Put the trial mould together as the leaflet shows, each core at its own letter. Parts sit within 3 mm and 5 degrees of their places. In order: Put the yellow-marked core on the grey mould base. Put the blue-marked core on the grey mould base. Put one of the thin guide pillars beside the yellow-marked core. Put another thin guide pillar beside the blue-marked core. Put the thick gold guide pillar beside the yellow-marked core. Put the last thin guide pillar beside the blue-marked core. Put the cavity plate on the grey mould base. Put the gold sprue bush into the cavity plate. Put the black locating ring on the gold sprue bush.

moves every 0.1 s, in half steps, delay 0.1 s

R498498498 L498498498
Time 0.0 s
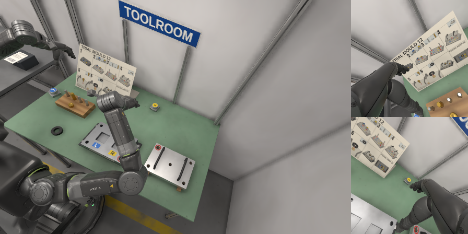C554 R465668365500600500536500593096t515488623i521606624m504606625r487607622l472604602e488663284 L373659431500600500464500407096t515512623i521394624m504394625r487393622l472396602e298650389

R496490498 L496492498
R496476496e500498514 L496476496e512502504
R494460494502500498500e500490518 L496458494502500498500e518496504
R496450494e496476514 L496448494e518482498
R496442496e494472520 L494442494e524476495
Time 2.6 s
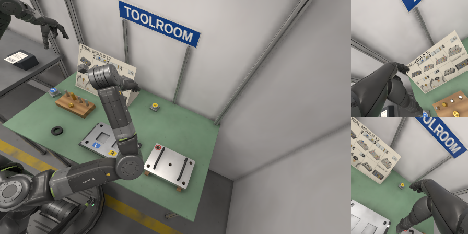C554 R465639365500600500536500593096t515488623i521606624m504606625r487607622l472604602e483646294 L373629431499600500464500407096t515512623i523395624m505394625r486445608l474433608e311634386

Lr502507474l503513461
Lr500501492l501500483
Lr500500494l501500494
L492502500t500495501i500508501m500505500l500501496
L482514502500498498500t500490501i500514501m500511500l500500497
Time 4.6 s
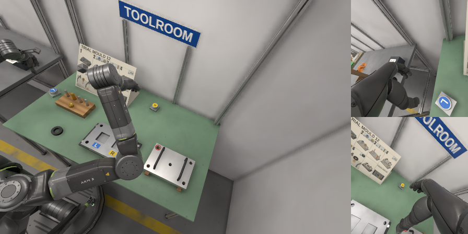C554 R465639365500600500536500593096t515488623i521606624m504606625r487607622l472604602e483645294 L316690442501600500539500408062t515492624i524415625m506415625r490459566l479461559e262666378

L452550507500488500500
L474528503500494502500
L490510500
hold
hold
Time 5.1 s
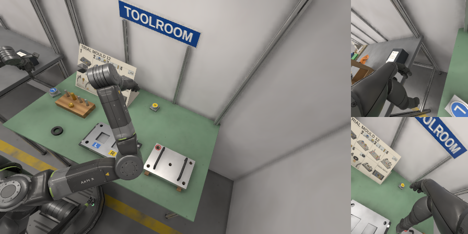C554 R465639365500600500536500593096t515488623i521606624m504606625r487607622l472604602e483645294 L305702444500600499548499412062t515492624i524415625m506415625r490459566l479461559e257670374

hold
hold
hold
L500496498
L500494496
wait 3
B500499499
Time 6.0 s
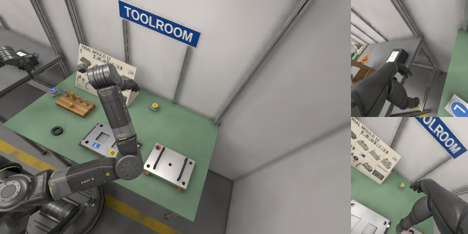C554 R465639365500600500536500593096t515488623i521606624m504606625r487607622l472604602e483645294 L306701444500600499548499412062t515492624i524415625m506415625r490459566l479461559e257670374

B501494497
B502486494
B502478491
B503470487
B504463484
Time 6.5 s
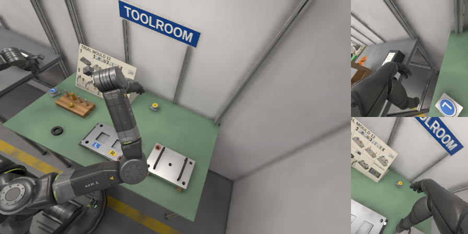C554 R473638361500600500538500593096t515488623i521606624m504606625r487607622l472604602e489645290 L315702443501600499546499411062t515492624i524415625m506415625r490459566l479461559e264670374

B504457481
B505452479
B505447477
B505442475
B506438473
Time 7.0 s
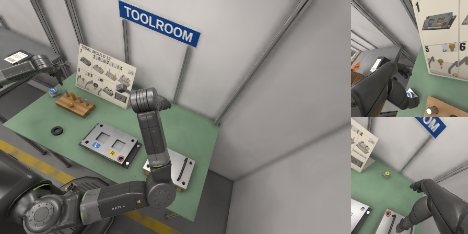C554 R501639346500600500544500590096t515488623i521606624m504606625r487607622l472604602e512645273 L349702439500600499540499408062t515492624i524415625m506415625r490459566l479461559e294670373

B506436472
B506434472
B506435472
B506434471
B506436471
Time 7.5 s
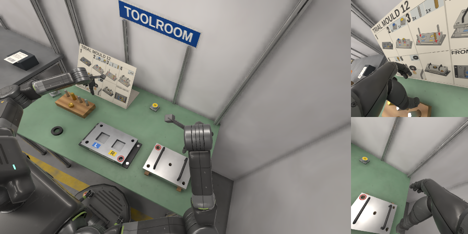C554 R545639316500600500555500584096t515488623i521606624m504606625r487607622l472604602e545645245 L405701426500600499529499404062t515492624i524415625m506415625r490459566l479461559e338670368

B506437472
B505441474
B505445476
B505450478
B505454480
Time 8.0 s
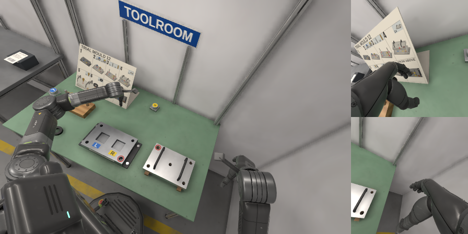C554 R579639286500600500563500578096t515488623i521606624m504606625r487607622l472604602e572645216 L451701410500600500519500402062t515492624i524415625m506415625r490459566l479461559e379670359

B504461483
B503469487
B503476490
B502482492
B501491496
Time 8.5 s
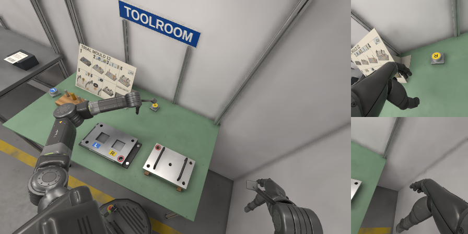C554 R596639269500600500567500574096t515488623i521606624m504606625r487607622l472604602e587645197 L476701399500600500514500401062t515492624i524415625m506415625r490459566l479461559e403670352

hold
hold
hold
hold
hold
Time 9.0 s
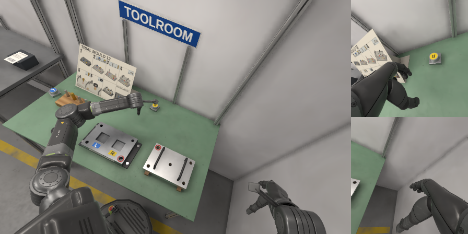C554 R597638268500600500567500574096t515488623i521606624m504606625r487607622l472604602e588645195 L477702399500600499514499401062t515492624i524415625m506415625r490459566l479461559e406670351

L508488504
L514480516
L533480539
L553484559
L568490576
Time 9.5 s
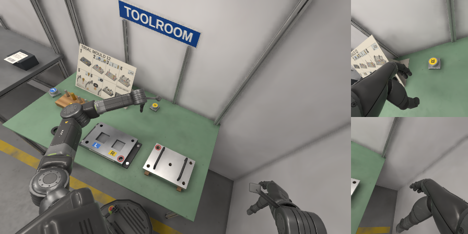C554 R597639268500600500567500574096t515488623i521606624m504606625r487607622l472604602e588645195 L482698404500600499513499401062t515492624i524415625m506415625r490459566l479461559e411669352

L574498582
L574520582
L566540574504500500500
L547564555
L527576533
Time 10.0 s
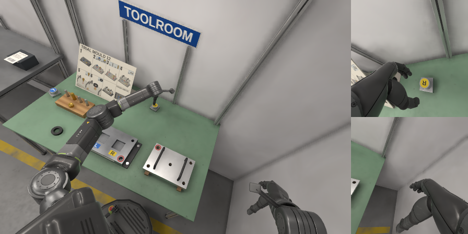C554 R598639268500600500567500574096t515488623i521606624m504606625r487607622l472604602e588645195 L498702423500600498513498401062t515492624i524415625m506415625r490459566l479461559e438667352

L510568514
L502546506
L498520502
L498506498
hold
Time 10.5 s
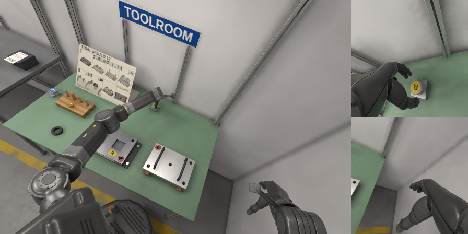C554 R597639268500600500567500574096t515488623i521606624m504606625r487607622l472604602e588645195 L502716428500600500513500401062t515492624i524415625m506415625r490459566l479461559e446671350

L498498498
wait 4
L496498500
hold
hold
hold
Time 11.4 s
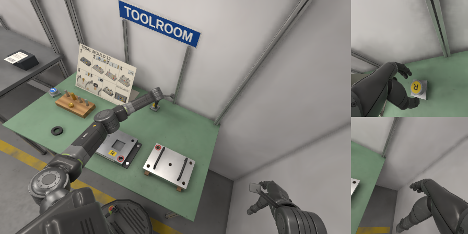C554 R597639268500600500567500574096t515488623i521606624m504606625r487607622l472604602e588645195 L502716428500600500513500401062t515492624i524415625m506415625r490459566l479461559e446671350

L500502498
L500508498e502496500
L500516498
L498522498
L498530498500498498500
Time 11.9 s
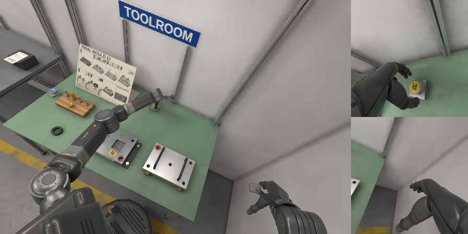C554 R597639268500600500567500574096t515488623i521606624m504606625r487607622l472604602e588645195 L502718428500600500513500401062t515492624i524415625m506415625r490459566l479461559e446671350

L498528498t500497500i500503500m500503500
L498520498t500495500i500505500m500505500
L498512498t500495500i500505500m500505500
Lt500495500i500505500m500505500
L498500498t500496500i500505500m500505500
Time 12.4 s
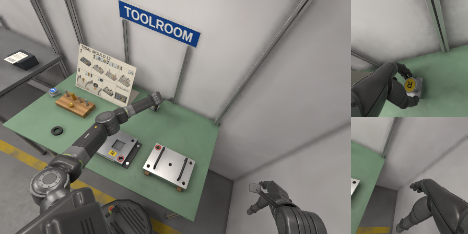C554 R597639268500600500567500574096t515488623i521606624m504606625r487607622l472604602e588645195 L502725428500600500514500401053t515487624i524420625m506420625r490459566l479461559e447674349

Lt500496500i500505500m500505500
Lt500496500i500505500m500505500
Lt500496500i500502500m500505500
Lt500496500i500499500m501500500
Lt500496500i500499500m500499500
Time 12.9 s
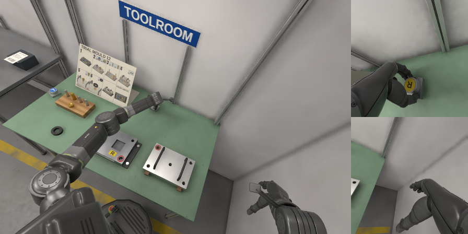C554 R597639268500600500567500574096t515488623i521606624m504606625r487607622l472604602e588645195 L502725428500600500514500401041t515481624i524425626m506425626r490459566l479461559e447674349

Lt499500500i500501500m500501500
Lt500490498i499507499m500508498r500500499l500500499
Lt502479495i499513498m500514496r500500497l500500497
Lt503470490i498517496m499517494l501500497
Lr500500497
Lt503470490i498516496m499517494r500500497l501499498
L498488498500502500500m500517495l500500498
L498474498500508500500r500500497l500500498
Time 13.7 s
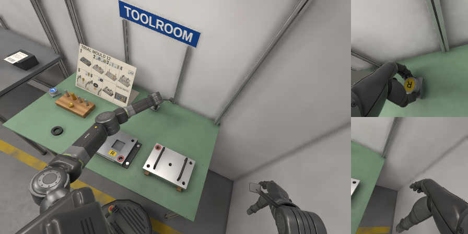C554 R597639268500600500567500574096t515488623i521606624m504606625r487607622l472604602e588645195 L502725428500600500514500401036t515478624i524426625m506426625r490459562l479461556e446674349

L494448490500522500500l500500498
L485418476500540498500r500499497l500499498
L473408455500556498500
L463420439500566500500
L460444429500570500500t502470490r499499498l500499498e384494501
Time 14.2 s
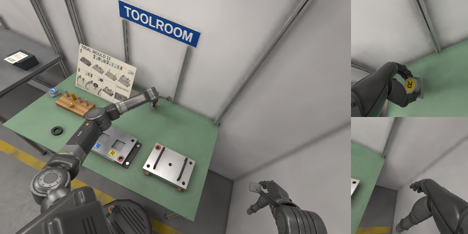C554 R598639268500600500567500574096t515488623i521606624m504606625r487607622l472604602e588645194 L500713423500600500489500401036t516478624i524426625m506427626r490459558l479460553e432672352

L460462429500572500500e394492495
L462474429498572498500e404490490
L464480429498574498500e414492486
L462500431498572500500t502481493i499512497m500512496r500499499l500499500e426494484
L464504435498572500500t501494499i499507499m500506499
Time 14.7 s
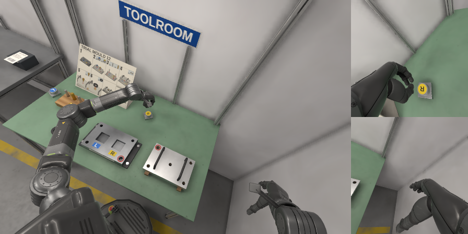C554 R597638268500600500567500574096t515488623i521606624m504606625r487607622l472604602e588645195 L490704405500600501432501427000t517452616i522440622m506442621r490458556l478459551e405670351

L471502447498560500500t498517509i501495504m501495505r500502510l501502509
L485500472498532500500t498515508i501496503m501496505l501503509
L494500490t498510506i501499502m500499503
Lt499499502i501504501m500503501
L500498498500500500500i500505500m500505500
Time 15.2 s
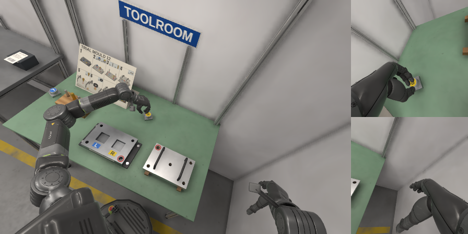C554 R597639268500600500567500574096t515488623i521606624m504606625r487607622l472604602e588645195 L484704395500600500409500458009t516463623i523438625m507441625r490460565l479461559e396670348

Lt500495500i500506500m500505500
Lt500499500i500503500m499500500
L500490500500494500500t500508500i500495500m500492500
L502482502500488500500t500515500i500488500m500486500
L510480510500474500500t500519500i500483500m500483500
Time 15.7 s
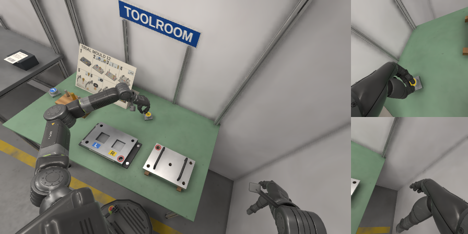C554 R597639268500600500567500574096t515488623i521606624m504606625r487607622l472604602e588645195 L484704396500600500410500457003t515461625i524443626m506444625r490460566l479461560e396669348

L516482520500460500500t500519500i500482500m500482500
L521488529500448500500t500518500i500482500m500482500
L523496531502440500500t500513500
L519508526502438500500
L515520522502438500500
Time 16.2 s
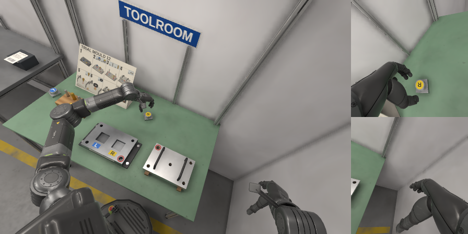C554 R597639268500600500567500574096t515488623i521606624m504606625r487607622l472604602e588645195 L489701401500600500431500428057t515489625i524417626m506417625r490460566l479461560e403669350

L512528516500436500500m500499500
L508536510500438500500
L504540504502442500500
L502544502502444500500e540516501
L500540500500458500500
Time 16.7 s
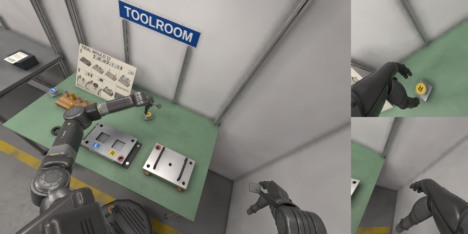C554 R597639268500600500567500574096t515488623i521606624m504606625r487607622l472604602e588645195 L491708406500600500474500403062t515492625i524415626m506415625r490460566l479461560e413674351

L500532500500478500500
L498522498500492500500
hold
hold
hold
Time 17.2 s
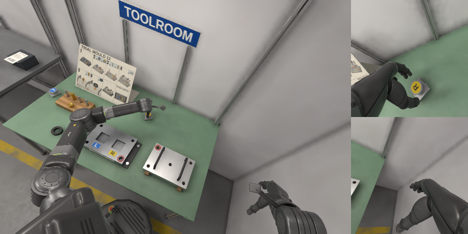C554 R597639268500600500567500574096t515488623i521606624m504606625r487607622l472604602e588645195 L492716406501600500499500400062t515492625i524415626m506415625r490460566l479461560e417676351

L500502500
L500508500
L500518498
L500524498500500502500
L498530498
L500528498t500499500i500502500m500503500
